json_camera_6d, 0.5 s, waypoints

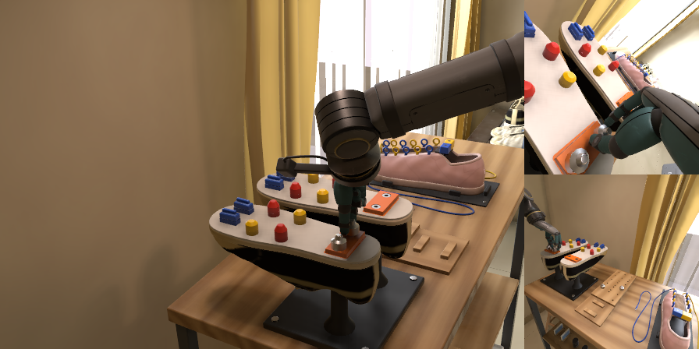R 127 68 861, 6 91 42, 31 -42 86, 11, tips 19 23 104, 14 55 106, 6 38 52. Base. Camera 612, -6 -91 -42
{"arm": {"position": [0.127, 0.068, 0.861], "rotation": [-0.950, -0.078, 0.301, 0.305, -0.417, 0.856], "gripper": 0.011, "thumb": [0.019, 0.023, 0.104], "index": [0.014, 0.055, 0.106], "middle": [0.006, 0.038, 0.052]}, "base": [0.000, 0.000, 0.000]}

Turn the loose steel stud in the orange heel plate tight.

{"arm": {"position": [0.129, 0.069, 0.859], "rotation": [-0.580, 0.375, -0.723, -0.812, -0.192, 0.551], "gripper": 0.016, "thumb": [0.013, 0.019, 0.104], "index": [0.013, 0.059, 0.106], "middle": [0.006, 0.037, 0.060]}, "base": [0.000, 0.000, 0.000]}
